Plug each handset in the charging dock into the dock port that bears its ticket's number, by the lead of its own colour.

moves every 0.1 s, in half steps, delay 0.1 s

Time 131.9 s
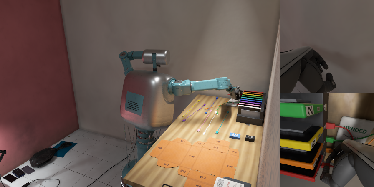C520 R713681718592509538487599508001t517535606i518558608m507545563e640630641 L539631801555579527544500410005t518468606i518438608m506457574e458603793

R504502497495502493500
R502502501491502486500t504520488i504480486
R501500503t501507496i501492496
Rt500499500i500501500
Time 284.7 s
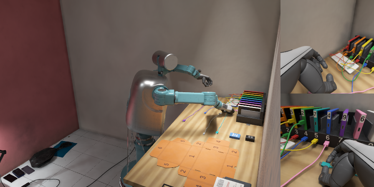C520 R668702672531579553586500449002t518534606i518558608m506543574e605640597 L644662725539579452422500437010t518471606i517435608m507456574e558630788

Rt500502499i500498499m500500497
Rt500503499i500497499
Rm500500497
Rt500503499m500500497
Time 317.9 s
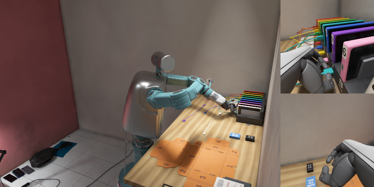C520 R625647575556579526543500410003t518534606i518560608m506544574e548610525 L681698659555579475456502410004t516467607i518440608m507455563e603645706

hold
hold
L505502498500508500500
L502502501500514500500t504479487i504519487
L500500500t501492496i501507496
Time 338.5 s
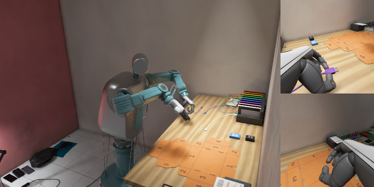C520 R562647545561579511518500402003t518534606i518560608m506544574e474610517 L575676624464579450419500559005t518468606i519441608m507456567e570637735

L485418397500492500500e540460394
L476424401498482499500e530456392
L473434411498470499500
L486446432498454499500
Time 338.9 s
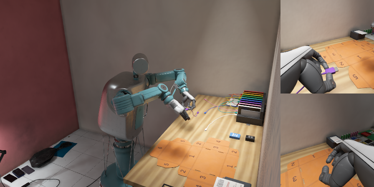C520 R562647545561579511518500402003t518534606i518560608m506544574e474610517 L572662605469579447414500551005t518468606i519441608m507456567e576630719

L506458455498444499500
L534478487500440500500i500503498
L556496514500442500500
L572510536500446500500t500498499i500504498m500500499
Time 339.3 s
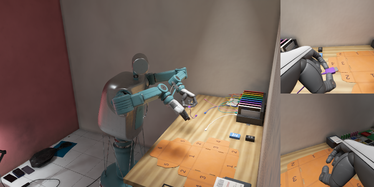C520 R562647545561579511518500402003t518534606i518560608m506544574e474610517 L576655598492579439401500513004t518468606i518441608m507456567e577623700

L578516548498452499500
L581522557500456500500t500499499i501502499
L584526558500460500500m500500501
L586530559500460500500
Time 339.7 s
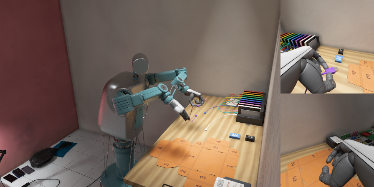C520 R562647545561579511518500402003t518534606i518560608m506544574e474610517 L596659610515579440403500475004t518468606i519440608m507456566e578625704

L584532560500460500500e500510521
L584532558500460500500
L584532556500460500500
L585536554501460498500
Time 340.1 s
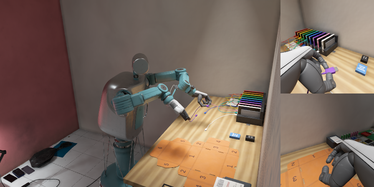C520 R562647545561579511518500402003t518534606i518560608m506544574e474610517 L612665621530579446413499451004t518468606i519440608m507456567e578627707

L583538553501460498500
L585540549500460500500
L584544547500462500500
L587550546500464500500
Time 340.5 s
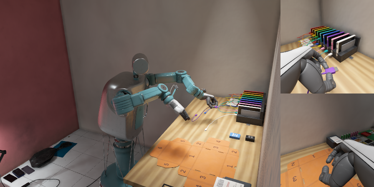C520 R562647545561579511518500402003t518534606i518560608m506544574e474610517 L631673632544579457430499428004t518468606i519440608m507456568e578632706

L588556542501466498500
L586558534501472498500
L581558527500480500500i500504498
L571556520500488500500t500499499m500500499
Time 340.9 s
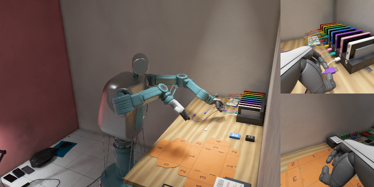C520 R562647545561579511518500402003t518534606i518560608m506544574e474610517 L650685641553579468448500414004t518468606i519440608m507456568e578638700

L562554510t500497499i500505498m500500498
L547544500
L535536494m500500498
L523524492
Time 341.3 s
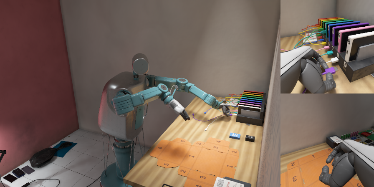C520 R562647545561579511518500402003t518534606i518560608m506544574e474610517 L662695644554579470452500412004t518468606i518441608m507456566e577644690

L513516493
Lt500498499
Lt500499499i501503498m500500501
Lm500500502
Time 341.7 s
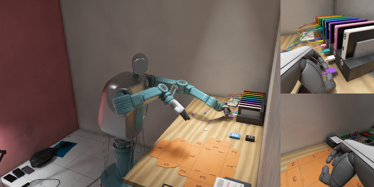C520 R562647545561579511518500402003t518534606i518560608m506544574e474610517 L664699643554579470451500413004t518468607i518441608m507456565e575647685

hold
Lm500500502
hold
L503500499
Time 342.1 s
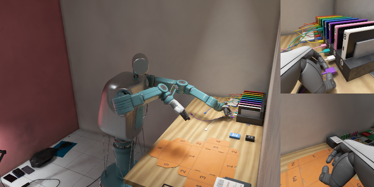C520 R562647545561579511518500402003t518534606i518560608m506544574e474610517 L664698643554579470451500413004t518468606i519441608m507456567e575647685

hold
hold
hold
hold
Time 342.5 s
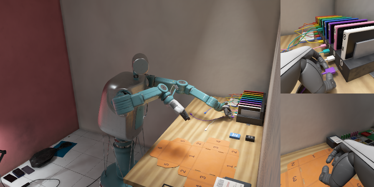C520 R562647545561579511518500402003t518534606i518560608m506544574e474610517 L664698643554579470451500413004t518468606i519441608m507456568e575647685

hold
hold
hold
hold
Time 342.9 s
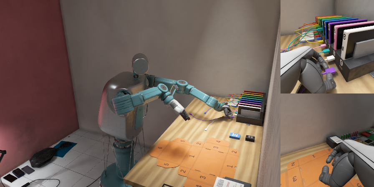C520 R562647545561579511518500402003t518534606i518560608m506544574e474610517 L664698643554579470451500413004t518468606i519441608m507456568e575647685

hold
L505500498503500499500
L512498495505500498500
L510500494
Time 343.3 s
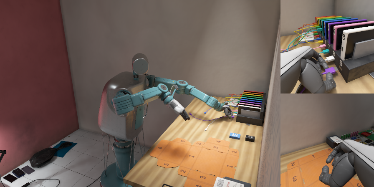C520 R562647545561579511518500402003t518534606i518560608m506544574e474610517 L665698642554579471451501413004t518468606i519441608m507456568e575647684

L506500497
L505500498
L505500498
L504500497
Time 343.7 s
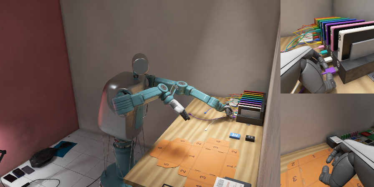C520 R562647545561579511518500402003t518534606i518560608m506544574e474610517 L667698642554579472451502413004t518468606i519441608m507456568e574648679

L504500497
hold
hold
hold
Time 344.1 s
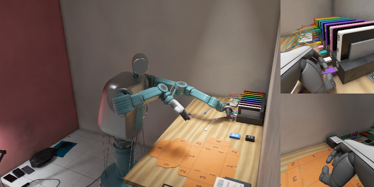C520 R562647545561579511518500402003t518534606i518560608m506544574e474610517 L667698641554579472451502413004t518468606i519440608m507456568e573648678

hold
Lt500497499i501505498m500500501
L501500498t501490495i502511494
Lt501482491i503518489m500500499
Lt503474483i505525481m500500497
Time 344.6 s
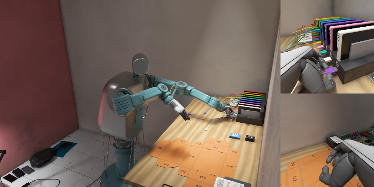C520 R562647545561579511518500402003t518534606i518560608m506544574e474610517 L667698641554579472451502413004t518467606i519441608m507456568e573648678

L504500497500498500500
L506500497500496500500t503473482m500500497
L507500495500496500500i505525480
L508500498500496500500m500499498
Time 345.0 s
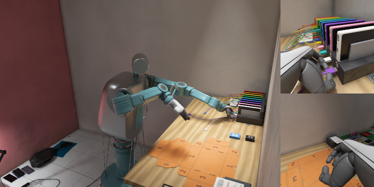C520 R562647545561579511518500402003t518534606i518560608m506544574e474610517 L668698641555579473453502412004t518467607i519441608m507456565e572648675

hold
Le483502468
L505502498500500500500
L503502499e493502487
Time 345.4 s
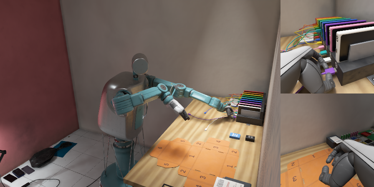C520 R561647545561579511518500402003t518534606i518560608m506544574e474610517 L668698641555579474455502411004t517467607i518441608m507455563e569649668

Le498500499
hold
hold
hold
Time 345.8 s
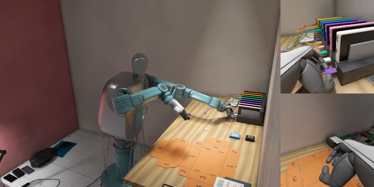C520 R562647545561579511518500402003t518534606i518560608m506544574e474610517 L668698641556579474456502410004t517467607i519441608m507455563e568649666

Le513498523 B501500500
L499502502 B503500500
L494502506 B506499500
L489502508 B509498500
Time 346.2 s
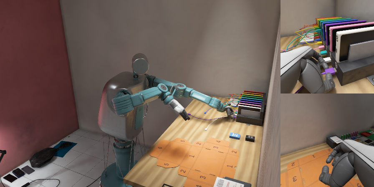C520 R562647545561579511518500402003t518534606i518560608m506544574e474610517 L668698641556579475456503410004t517467607i519441608m507455563e571649671

L485502510 B510498500
L483502511 B512498500
L482502513 B513498500
L482502513 B513498500
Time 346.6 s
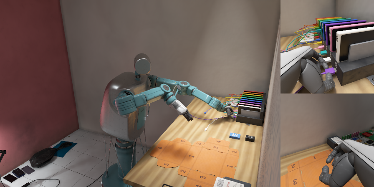C520 R567647542561579511518500402003t518534606i518560608m506544574e479610514 L668698641556579474455503411004t517467607i519441609m507455563e581647682

L483502511 B512498500
L485502510 B511498500
L488502510 B509498500
L494502506 B507498500
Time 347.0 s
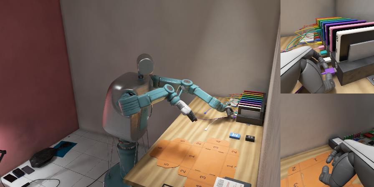C520 R571647540561579511518500402003t518534606i518560608m506544574e483610512 L668698641556579474455503411004t517467607i519441609m507455563e586646686

L498502504 B504499500
hold
hold
hold
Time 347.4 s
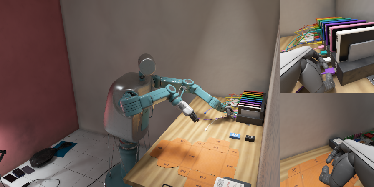C520 R573647539561579511518500402003t518534606i518560608m506544574e485610511 L668698641556579474455502411004t517467607i519441609m507455563e588646687

hold
L502502501500500500500
hold
hold
L503502499500498500500
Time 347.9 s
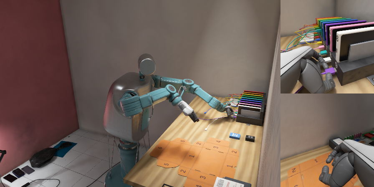C520 R573647539561579511518500402003t518534606i518560608m506544574e485610511 L668698641556579474455502410004t517467607i519441609m507455563e588646687

L505502498
L507502499500496500500
L508502498500494500500
L511502497
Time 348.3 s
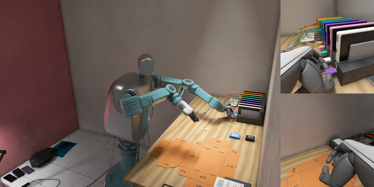C520 R573647539561579511518500402003t518534606i518560608m506544574e485610511 L668698641556579475457502410004t517467607i519441609m507455563e588646686

L514502496500496500500
L515502497500496500500
L514504496
L513504498
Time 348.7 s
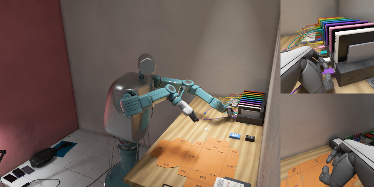C520 R572647539561579511518500402003t518534606i518560608m506544574e485610511 L669698640557579477460503408004t515466606i519440609m507455563e587647682

hold
L509502500
hold
hold
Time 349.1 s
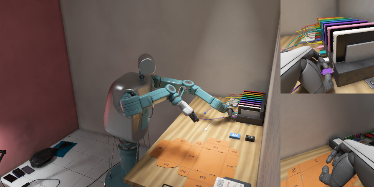C520 R572647539561579511518500402003t518534606i518560608m506544574e485610511 L670698640557579478460503408004t515466607i519440609m507455563e587647682

L509502500
L512500499500502500500
L513500498
L515500497
L516500495500498500500
L515502497
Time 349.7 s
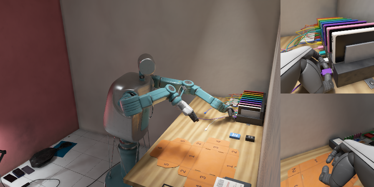C520 R572647539561579511518500402003t518534606i518560608m506544574e485610511 L671698640557579477460503408004t514466607i519440609m507455563e587647681

hold
hold
hold
hold
L505500503499506502500
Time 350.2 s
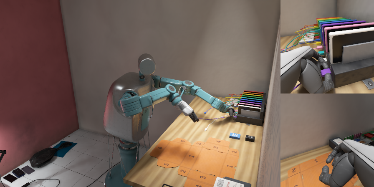C520 R573647539561579511518500402003t518534606i518560608m506544574e485610511 L671698639557579478461503408004t515466607i519441609m507455563e586647679

L502500501499512502500t505479488i504521486
Lt501492496i501508496
L502502501t499500500i500499500
Lt499501500
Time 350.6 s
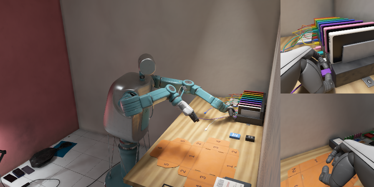C520 R573647539561579511518500402003t518534606i518560608m506544574e485610511 L671698639556579475456503410004t515467607i518441609m507455563e587647682

Lt500502500i500498500
Lt500503500i500497500
Lt500505501i500495500
Lt500504500
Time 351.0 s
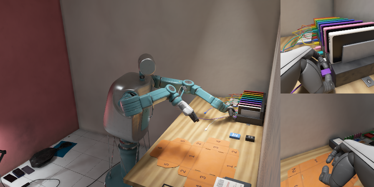C520 R573647539561579511518500402003t518534606i518560608m506544574e485610511 L671698639556579475456503410007t515469607i519439608m507455563e587647682

Lt500501500i500495501
Lt500499499i499495501
L502502505498502499500
L493502510497506501500i499495501
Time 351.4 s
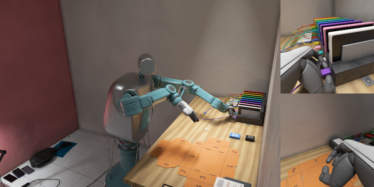C520 R573647539561579511518500402003t518534606i518560608m506544574e485610511 L671698639556579475456503410010t515471607i519437608m507455563e587647682

L481504515496508503500
L474504520496506503500
L475504521
L485504515i500497501
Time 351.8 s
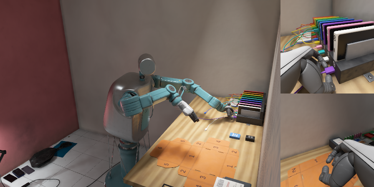C520 R573647539561579511518500402003t518534606i518560608m506544574e485610511 L667698640554579471451501413011t515471606i518435608m507455563e588646690

Lt501500500i500500501m500501502
Lt502500500i500502499m500501505
Lt503497500i500504499m499501511
Lt502496500i500507499
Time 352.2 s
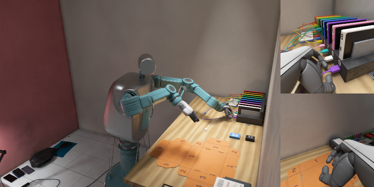C520 R573647539561579511518500402003t518534606i518560608m506544574e485610511 L666699642554579470451500413011t515471606i518433609m507456565e588646693

hold
Li500506500m500500502
Li500505500
Lt500499500
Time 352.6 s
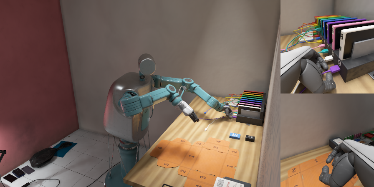C520 R573647539561579511518500402003t518534606i518560608m506544574e485610511 L666699642554579470451500413004t517467606i518440608m506456574e588646693

Lt500498500
Lt500497500i500501499
Lt500499500i500501499
Lt501497498i501505497m500500499
